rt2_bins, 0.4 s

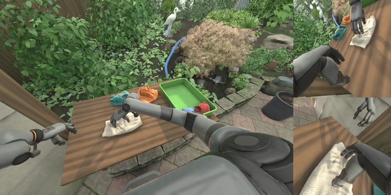R 505 29 48, 0 1 -100, 0 100 1, 78, tips 17 -1 124, 28 93 125, 6 94 125, -17 94 121. L 472 321 124, 0 0 -100, -76 65 0, 50, tips 17 -13 123, 27 -80 125, 6 -80 125, -16 -80 121. Base. Camera 125 -26 681, 64 -23 -73, -33 -94 0

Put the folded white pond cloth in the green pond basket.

0 128 128 116 128 128 128 75 128 131 128 128 126 128 128 127 128 128 128 128 128 128 128 128 128 128 121 128 128 128 128 128 128 128 128 128 128 128 128 128 128 128
